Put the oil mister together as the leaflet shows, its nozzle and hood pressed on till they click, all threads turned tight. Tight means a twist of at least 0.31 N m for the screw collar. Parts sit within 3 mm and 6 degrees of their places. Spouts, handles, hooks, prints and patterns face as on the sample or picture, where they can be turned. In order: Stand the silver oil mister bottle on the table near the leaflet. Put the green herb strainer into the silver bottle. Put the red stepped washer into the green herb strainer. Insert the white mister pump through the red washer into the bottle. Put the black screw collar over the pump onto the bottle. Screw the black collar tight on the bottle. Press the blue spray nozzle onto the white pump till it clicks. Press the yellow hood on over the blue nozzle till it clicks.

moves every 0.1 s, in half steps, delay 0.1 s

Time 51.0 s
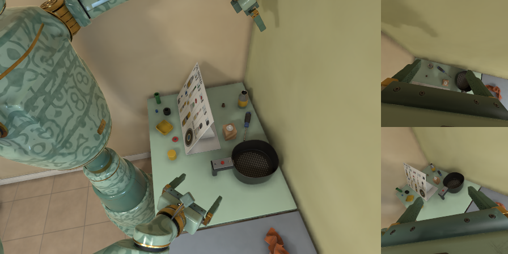C555 R498657305546553572583503445110e405617241 L555621450553584511519500402110e455582462

R498510499e499516502 L498510499e502522501
R498520499e497528500 L498520499e503540502
R499530502e500536500 L499530502e503548502
R500536503e500542500 L500536500e502552501
R500544500e500548500 L500544500e503556502
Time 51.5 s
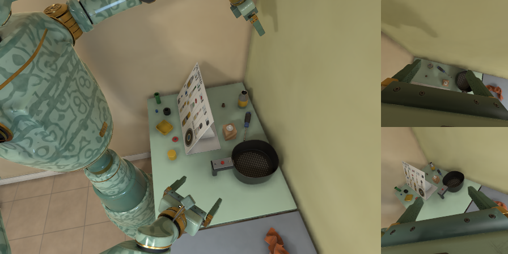C555 R498662305546553572583503445110e405622241 L555627450553584511519500402110e456589462

R498550499e499552502 L500550500e503560502
R498546499e499548502 L500548500e503556502
R500540500e500542500 L498540499e503550502
R499540502e501542498 L497538500e503548502
R499542502e501544498 L499542502e503550502
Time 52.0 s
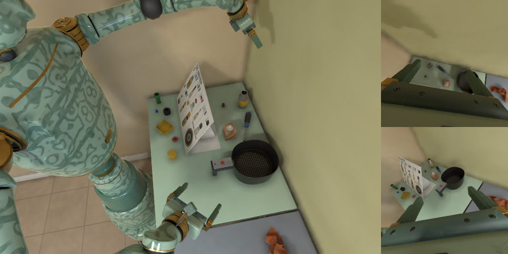C555 R498675305546553572583503445110e405636241 L555640450553584511519500402110e457605463

R500544500e500546500 L500544500e503552502
R500540500e500544500 L500540500e503546502
R500534500e501540498 L500536500e503544502
R497534500e500538497 L497536500e503544502
R497536500e500538497 L497536500e502542504
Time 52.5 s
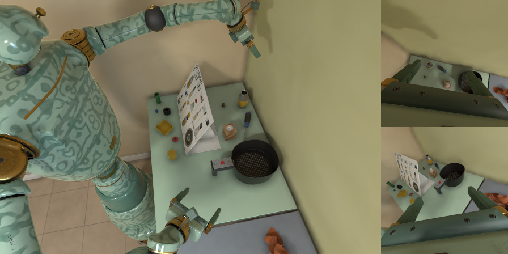C555 R498686305546553572583503445110e405648241 L555650450553584511519500402110e457618464

R498538499e501540498 L499536502e503542502
R500536500e501538498 L500536500e503542502
R500532500e502534497 L500532500e503540502
R498534499e502538497 L500534500e505542504
R497540500e502542497 L498540499e505548504
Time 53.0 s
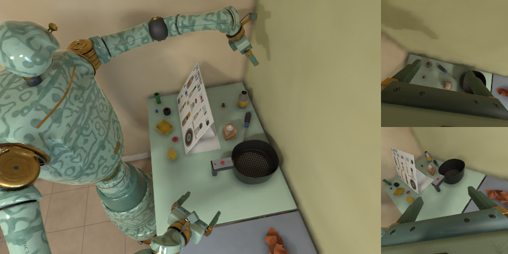C555 R498696305546553572583503445110e405658241 L555661450553584511519500402110e458630465

R499542502e501542498 L498542499e505548504
R500536500e501540498 L499536502e505544504
R500532500e502538497 L499534502e505542504
R500534500e502538497 L500534500e505542504
R499536502e502540497 L498536499e505544504
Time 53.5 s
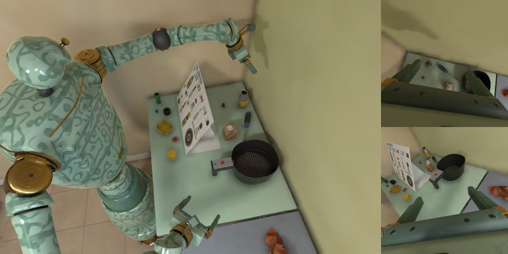C555 R498708305546553572583503445110e405669240 L555672450553584511519500402110e459643466

R500536500e501538496 L497536500e504546505
R498534499e501536496 L499534502e505544504
R497534500e501538496 L500534500e505542504
R500534500e501538496 L497532500e506542505
R500530500e502538494 L497530500e506544505
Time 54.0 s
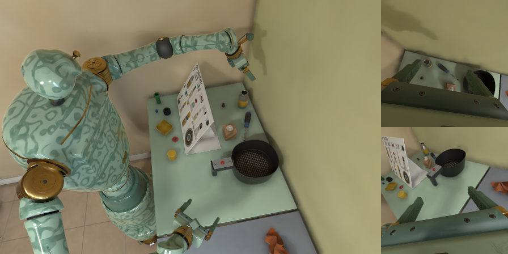C555 R498718305546553572583503445110e406680239 L555682450553584511519500402110e460655468

R499520502e502534494 L499522502e508540503
R497512500e500522497 L498512499e504526501
R498504499e498510499 L497502500e503512500
L497498500
hold
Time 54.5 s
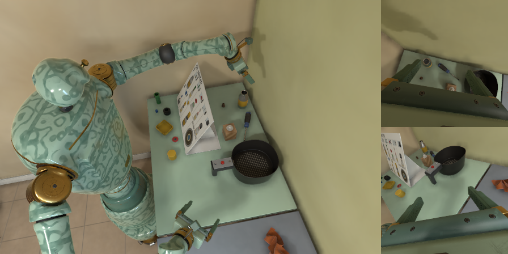C555 R498722305546553572583503445110e406687238 L555686450554584511519500402110e462663469

hold
hold
hold
Le495488506
Le494472511
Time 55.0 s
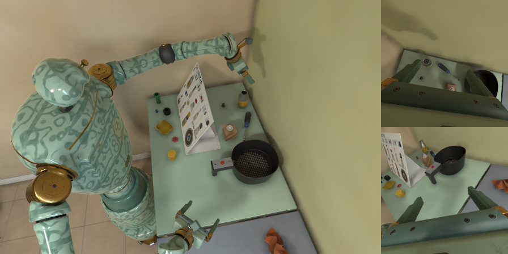C555 R498722305546553572583503445110e406687238 L555686450553584511519500402110e462664469

Le496468509
Le493468510
Le494466508
Le496470505
hold
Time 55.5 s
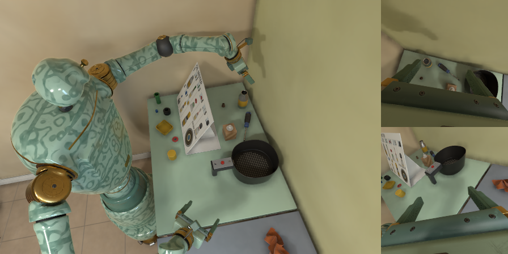C555 R498722305546553572583503445110e406687238 L555686450553584511519500402110e460655471

hold
hold
L502514507500496500490
L508532513500490500466
L513558522500480497500
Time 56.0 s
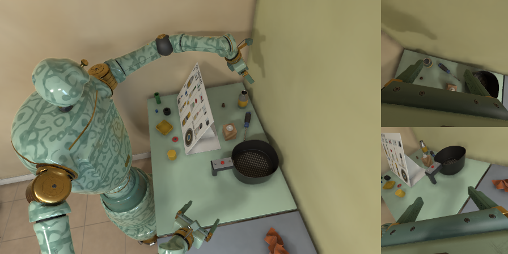C555 R498722305546553572583503445110e406687238 L555689451553584512522500402085e460654471

L514578531501476496489
L505590536503482490500
L494594538506492482500
L487592540506504485500e469538539
L489592542503512492500e473530530
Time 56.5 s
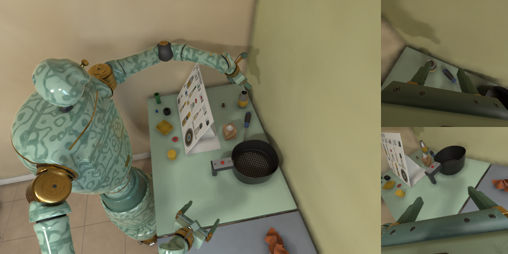C555 R498722305546553572583503445110e406687238 L557712460558578522535500406065e458664474

L499588544499518504500
L508578546496520515500
L508556536495516516500
L506536522496510512500
L502516511
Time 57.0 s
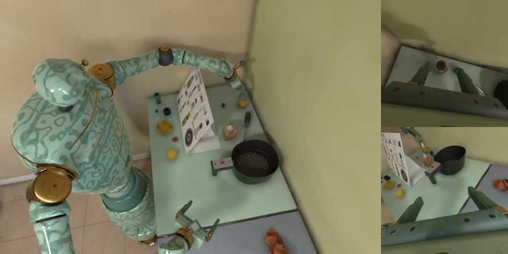C555 R498722305546553572583503445110e406687238 L557732471554583512521500402065e456671475

L500504503500502500500
L500498500
hold
hold
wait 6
L503506502500500500497
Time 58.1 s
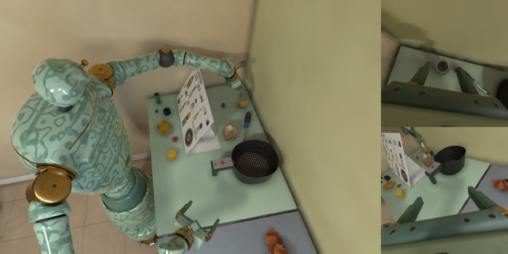C555 R498722305546553572583503445110e406687238 L558733472554584510519500402065e457672473

L506518505
L511530506500500500494
L515538506
L509534504
L503524502
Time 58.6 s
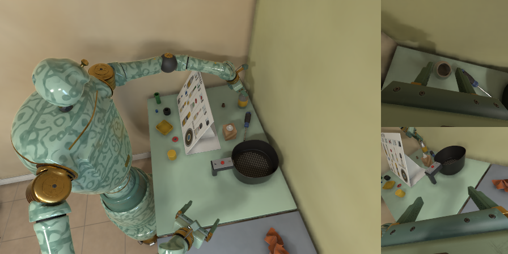C555 R498722305546553572583503445110e406687238 L560741473554584510519500402056e460676467

R497498500 L500510500
L499502502
hold
L498498499500500500472
L498498499
hold
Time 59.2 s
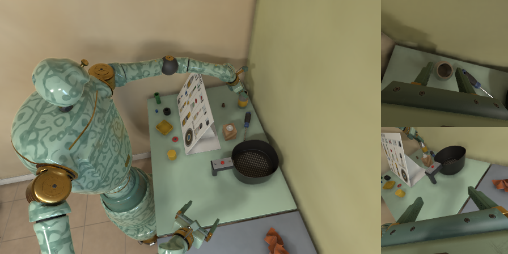C555 R497722305546553572583503445110e406687238 L561743473554584510519500402056e461678465

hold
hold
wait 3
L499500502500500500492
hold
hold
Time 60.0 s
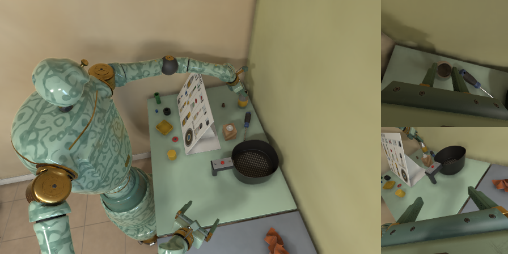C555 R497722305546553572583503445110e406687238 L561743473554584510519500402036e461678465

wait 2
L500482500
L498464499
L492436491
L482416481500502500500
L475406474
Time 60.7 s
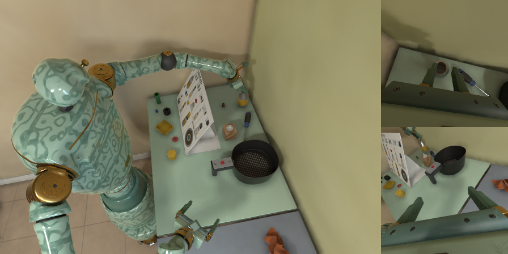C555 R498722305546553572583503445110e406687238 L560736473554584511519500402036e459674469

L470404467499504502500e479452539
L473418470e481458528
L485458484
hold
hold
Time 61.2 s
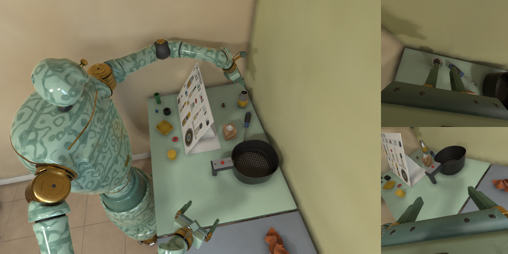C555 R497722305546552572583503445110e406687238 L554715466554584509517500401027e454664478

L488508503500496497513
L472516507502490494538
L468536519503490490500
L478554526501494488500
L511564528500504497500
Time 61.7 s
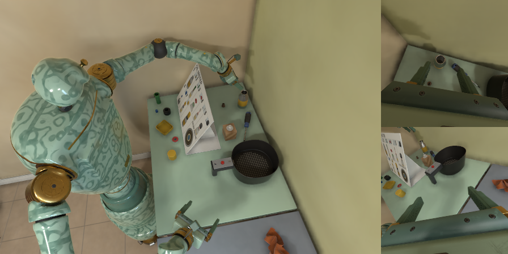C555 R497722305546553572583503445110e406687238 L550719468557581513522500403065e450666483

L543562522498512506500
L546550512498510509500
L530530503498504509500
L514512501
hold
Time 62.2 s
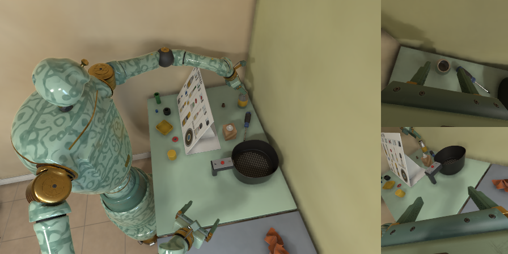C555 R498722305546553572583503445110e406687238 L557734473554584509517500401065e456673474

hold
hold
hold
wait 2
L503508500502500501496
L507518500502500501490
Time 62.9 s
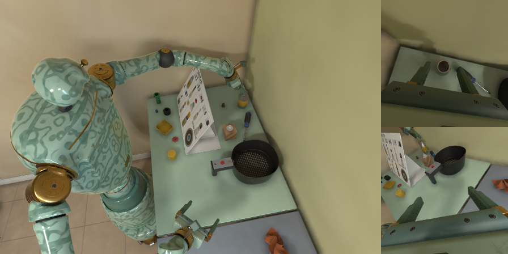C555 R497722305546553572583503445110e406687238 L558734473554584509517500401065e457673473

L513530502
L515536504
L510532503
L503524502
L499510502
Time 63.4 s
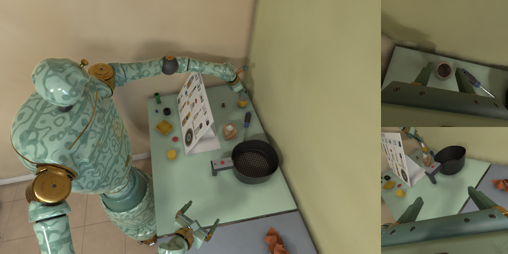C555 R498722305546553572583503445110e406687238 L561743474553584510517500401055e461677465

L498502499
hold
L500500500500500500468
hold
hold
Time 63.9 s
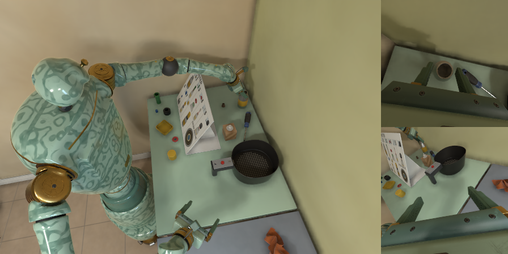C555 R497722305546553572583503445110e406687238 L561744474553584510517500401041e462678464

hold
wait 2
L498482499
L497462498
L490436493498502499500
L481416486498504499500e479454552
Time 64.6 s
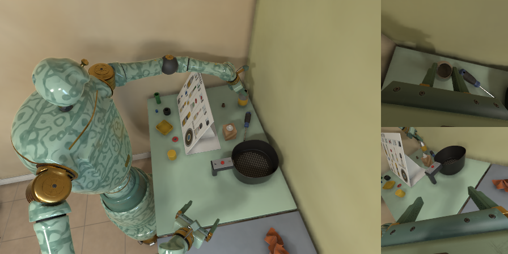C555 R498722305546553572583503445110e406687238 L561740473553584510517501401035e461677466

L474404478500508500500
L469402472500508500500
L468402469498508499500
L467400468498510499500
L465402467500510500500
